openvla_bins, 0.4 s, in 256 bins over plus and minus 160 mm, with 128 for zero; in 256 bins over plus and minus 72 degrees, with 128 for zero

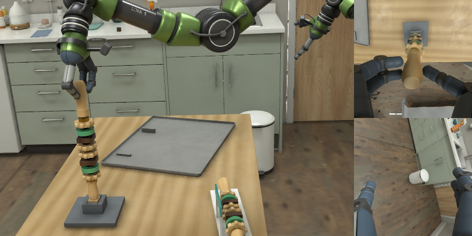R 481 -309 1978, -42 28 86, 15 -92 37, 126, tips 0 -75 146, 12 74 147, -12 74 147. L -226 -52 1179, 5 92 40, -22 40 -89, 28, tips 0 23 129, 12 -23 130, -12 -22 131. Base. Camera 675, -6 -93 -35

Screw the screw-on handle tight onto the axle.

128 128 128 128 128 128 255 128 128 128 128 128 128 128 128 128 129 128 127 125 77 108 36 128 123 128 128 132 128 128 133 128 128 128 128
